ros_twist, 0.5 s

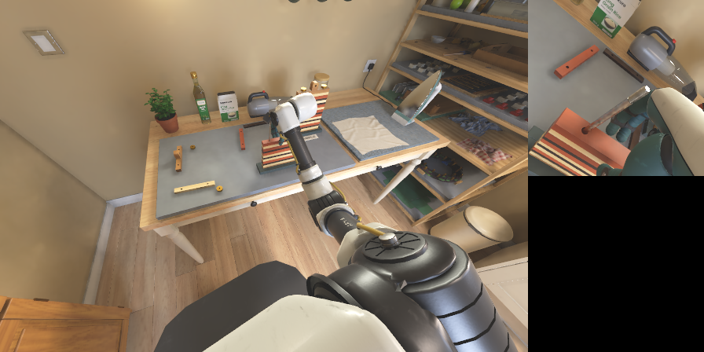R 562 -381 193, 1 0 -100, 99 -15 1, 32, tips 15 23 124, 24 70 125, 7 71 125, -10 42 63, -22 39 59. Base. Head -29 49. Camera 80 -42 666, 55 -31 -78, -48 -88 2

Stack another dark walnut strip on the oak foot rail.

twist: {linear: {x: -0.001, y: 0.000, z: 0.092}, angular: {x: 0.00, y: 0.00, z: 0.00}}
gripper: {position: 0.035}
thumb: {thumb_x: 0.000, thumb_y: -0.004, thumb_z: 0.000}
index: {index_x: 0.000, index_y: 0.003, index_z: 0.000}
middle: {middle_x: 0.000, middle_y: 0.000, middle_z: 0.000}
ring: {ring_x: 0.000, ring_y: -0.002, ring_z: 0.003}
little: {little_x: 0.000, little_y: 0.000, little_z: 0.000}
cmd_vel: {linear: {x: 0.000, y: 0.000}, angular: {z: 0.000}}
head: {pan: 0.00, tilt: 0.00}
